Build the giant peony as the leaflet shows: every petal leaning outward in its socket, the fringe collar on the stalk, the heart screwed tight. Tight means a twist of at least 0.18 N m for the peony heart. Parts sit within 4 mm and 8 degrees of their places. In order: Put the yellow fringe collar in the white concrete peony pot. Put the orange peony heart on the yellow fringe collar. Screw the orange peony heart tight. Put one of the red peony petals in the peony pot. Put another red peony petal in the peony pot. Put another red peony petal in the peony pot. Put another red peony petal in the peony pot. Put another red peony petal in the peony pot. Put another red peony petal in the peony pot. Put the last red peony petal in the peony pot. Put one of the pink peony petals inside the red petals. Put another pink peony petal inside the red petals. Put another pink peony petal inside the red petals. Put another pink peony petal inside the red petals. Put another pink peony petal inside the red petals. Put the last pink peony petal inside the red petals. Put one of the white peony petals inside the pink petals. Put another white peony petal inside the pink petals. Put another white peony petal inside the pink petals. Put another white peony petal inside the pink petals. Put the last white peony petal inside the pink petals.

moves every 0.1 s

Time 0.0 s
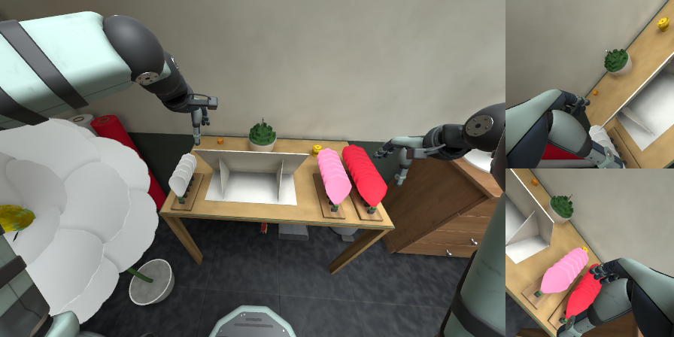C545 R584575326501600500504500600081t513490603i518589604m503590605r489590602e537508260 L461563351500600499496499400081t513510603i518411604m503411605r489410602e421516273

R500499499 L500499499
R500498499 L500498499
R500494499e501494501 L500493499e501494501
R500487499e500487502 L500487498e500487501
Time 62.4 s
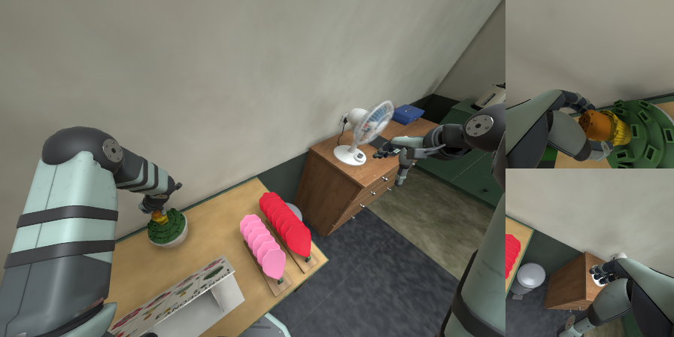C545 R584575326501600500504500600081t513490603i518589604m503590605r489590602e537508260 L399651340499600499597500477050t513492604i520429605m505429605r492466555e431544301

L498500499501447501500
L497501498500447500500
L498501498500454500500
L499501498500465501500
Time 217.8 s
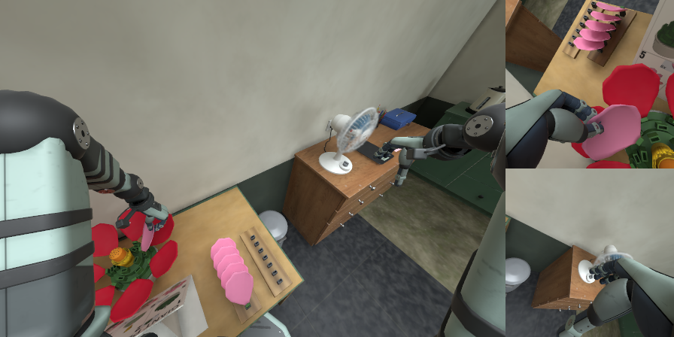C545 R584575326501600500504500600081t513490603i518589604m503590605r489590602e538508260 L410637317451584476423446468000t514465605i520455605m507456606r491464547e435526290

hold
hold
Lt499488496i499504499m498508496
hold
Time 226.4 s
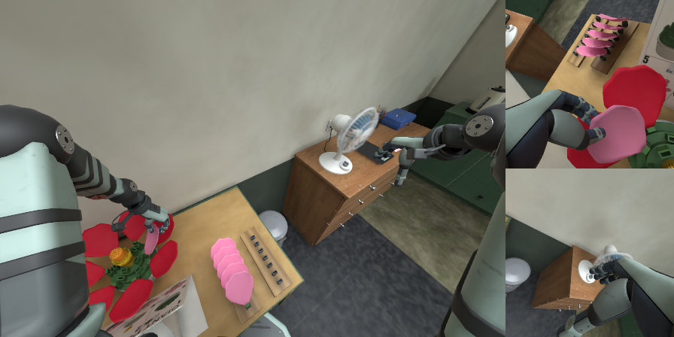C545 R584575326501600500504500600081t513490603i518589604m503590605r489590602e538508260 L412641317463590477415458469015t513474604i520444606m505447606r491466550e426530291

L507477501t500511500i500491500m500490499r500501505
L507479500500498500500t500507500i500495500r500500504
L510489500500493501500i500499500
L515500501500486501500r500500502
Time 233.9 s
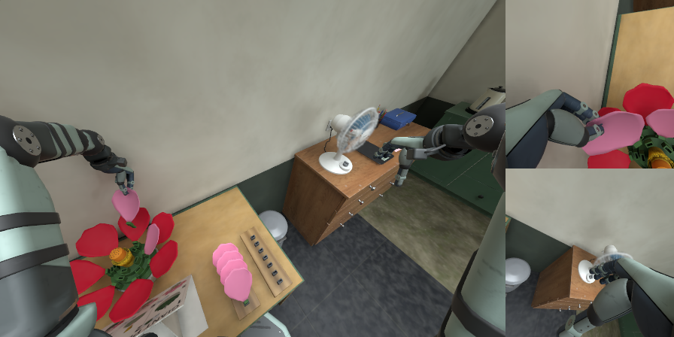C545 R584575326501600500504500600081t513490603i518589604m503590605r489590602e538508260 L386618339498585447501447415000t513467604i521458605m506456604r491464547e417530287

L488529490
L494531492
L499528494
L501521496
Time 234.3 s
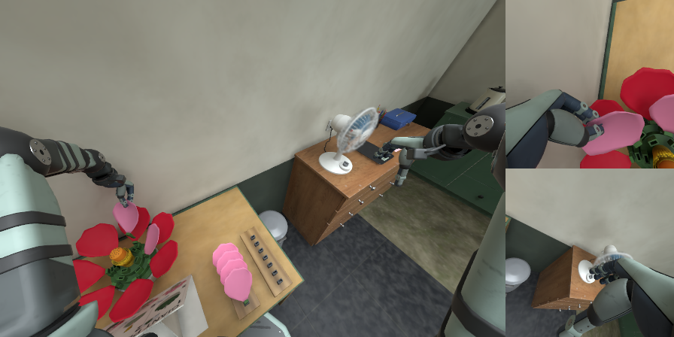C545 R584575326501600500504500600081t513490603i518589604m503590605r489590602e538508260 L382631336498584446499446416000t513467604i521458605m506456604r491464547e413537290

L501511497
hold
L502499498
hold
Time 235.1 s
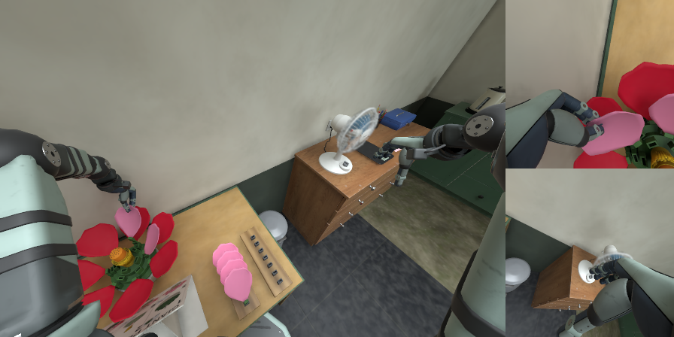C545 R584575326501600500504500600081t513490603i518589604m503590605r489590602e538508260 L382636334498583445506445417000t513467604i521458605m506456604r491464547e414538292

L501506494499495503500
L501504496
L501501498
hold
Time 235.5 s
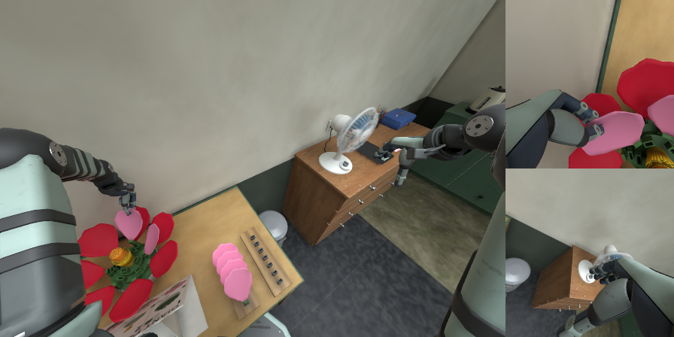C545 R584575326501600500504500600081t513490603i518589604m503590605r489590602e538508260 L382638332498583444511444418000t513467604i521458605m506456604r491464547e415539292

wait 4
L502499499
hold
hold
hold
L500499499500499501500
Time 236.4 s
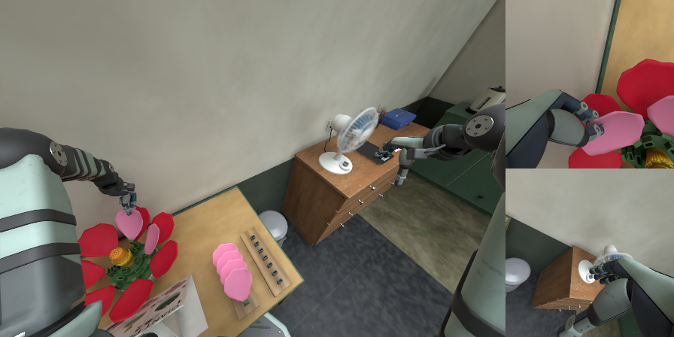C545 R584575326501600500504500600081t513490603i518589604m503590605r489590602e538508260 L382638333498583444511444418000t513467604i521458605m506456604r491464547e415539293

L499499499
L500503499
L500508498
L500513499
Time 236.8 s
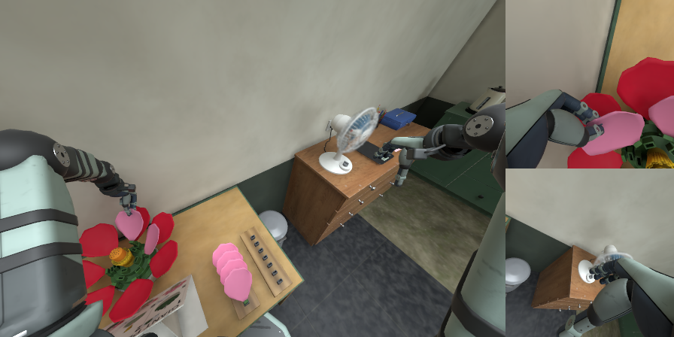C545 R584575326501600500504500600081t513490603i518589604m503590605r489590602e538508260 L381640333498583444512444418000t513467604i521458605m506456604r491464547e415540293

L501515499
L501511499
L501506499
hold
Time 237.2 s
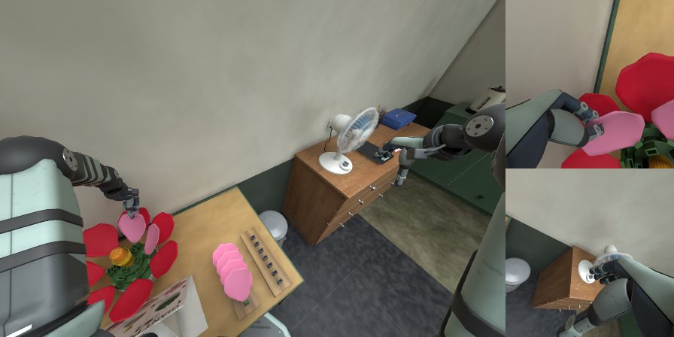C545 R584575326501600500504500600081t513490603i518589604m503590605r489590602e538508260 L381645333498583444512444418000t513467604i521458605m506456604r491464547e414544295

hold
hold
Lt501494498i499503499m499502499
Lt500499500i500501500m500501500
Lt500501500i500499500m500499500
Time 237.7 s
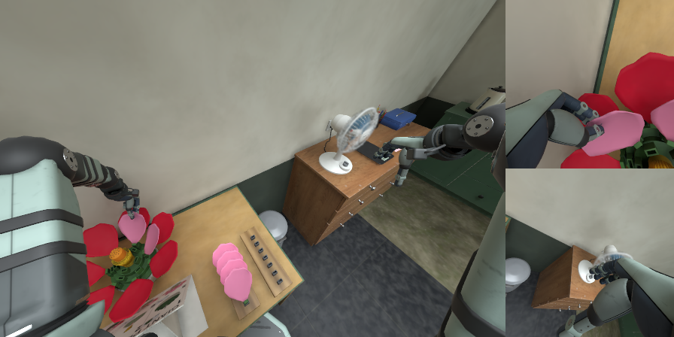C545 R584575326501600500504500600081t513490603i518589604m503590605r489590602e538508260 L381645333498583444512444418000t513468604i521457606m506456605r491464547e414544295

Lt500501500
L501498499t500501500i500499500m500499500
Li501495501m500498500
L501497500t501504500i501492500m500495500
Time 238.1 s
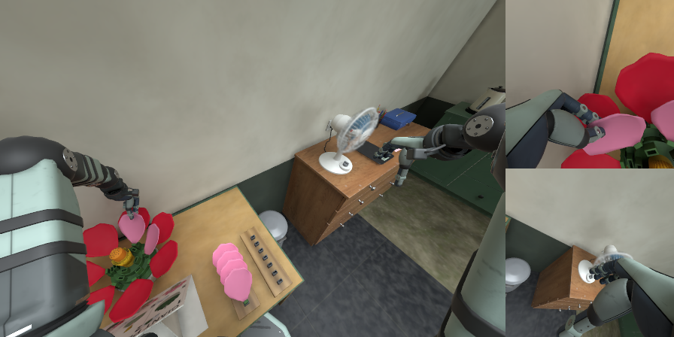C545 R584575326501600500504500600081t513490603i518589604m503590605r489590602e538508260 L381645333498583444512444418001t513470605i520458605m506455605r491464547e414544295

L501495502t500509499i501487498m500491500r500501504
L501489504t500512499i500483498m500488500r500502505
L501482505t499511500i500485500m500488501r500502506
L502476504t500506500i499491501r500501504
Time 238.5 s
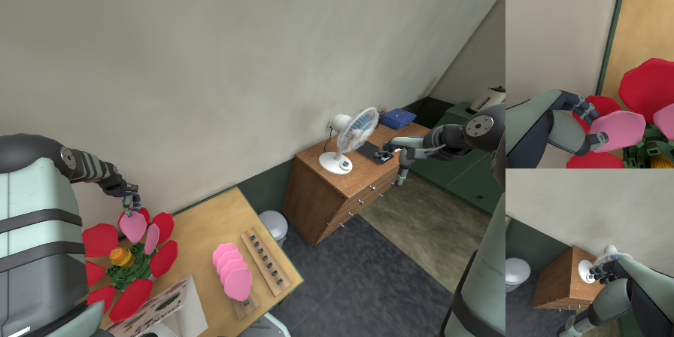C545 R584575326501600500504500600081t513490603i518589604m503590605r489590602e538508260 L382641335498583444512444418026t513481604i521442604m506443605r491466552e415542294

L505476501t500502501r500501503
L514485496500498500500r500500502
L525495492500497500500
L539501490500495499500r500500501
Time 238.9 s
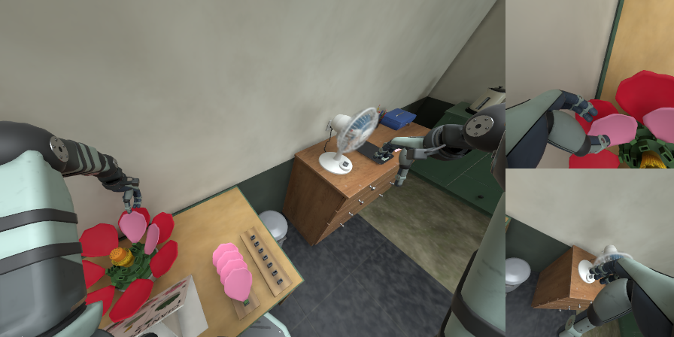C545 R584575326501600500504500600081t513490603i518589604m503590605r489590602e538508260 L388634334500583444514444418032t513483605i520439605m506439605r491466555e419535292

L550505487500493499500
L556507484500492499500
L560507483500491498500m499500500
L560508482500490498500
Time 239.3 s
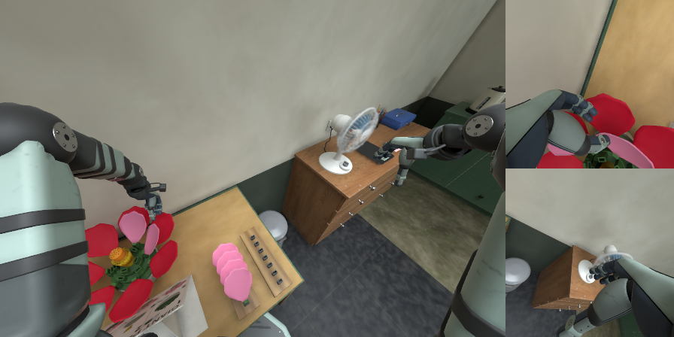C545 R584575326501600500504500600081t513490603i518589604m503590605r489590602e538508260 L411638328508583444522444420031t513483605i520439605m506439605r491466555e428529291

L559509483500489499500
L559512483500489498500
L557515484501489498500
L556519484501489498500
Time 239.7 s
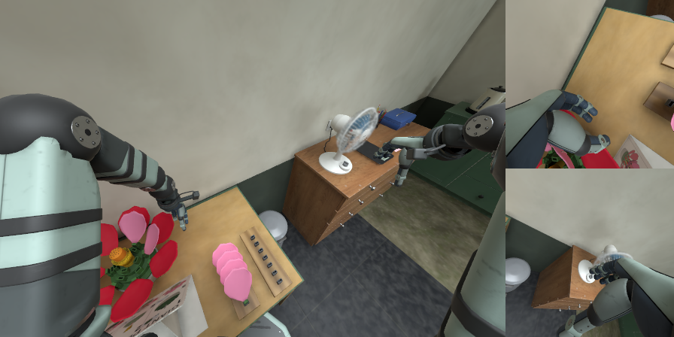C545 R584575326501600500504500600081t513490603i518589604m503590605r489590602e538508260 L438643321519583447535444425031t513483605i520439605m505439605r491466555e438528292

L555522484500491498500
L548523486500492498500
L541523487501494499500
L529519490501496499500
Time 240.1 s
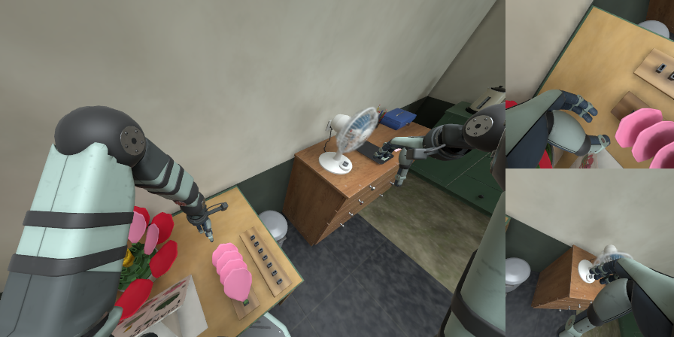C545 R584575326501600500504500600081t513490603i518589604m503590605r489590602e537508260 L457652316526583450542444429031t513483605i520439605m505439605r491466555e449534297

L518514494500497499500
L508507497
hold
hold
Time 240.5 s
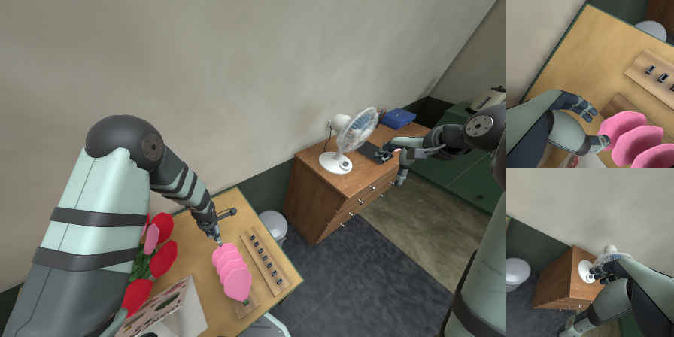C545 R584575326501600500504500600081t513490603i518589604m503590605r489590602e537508260 L464657314528583451544444430031t513483605i520439605m505439605r491466555e452537298

hold
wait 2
L499500499
L498500500
hold
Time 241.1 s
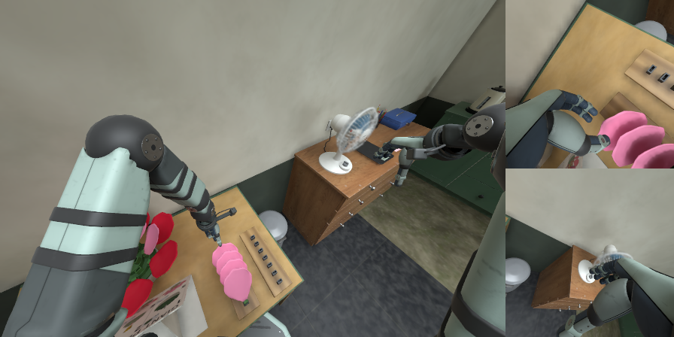C545 R584575326501600500504500600081t513490603i518589604m503590605r489590602e537508260 L464658315528583451544444430031t513483605i520439605m505439605r491466555e451537298

hold
hold
L502506499500501500500t500495500i500503501m500504500
L504513498501502500500t500493500i500504501m500505500
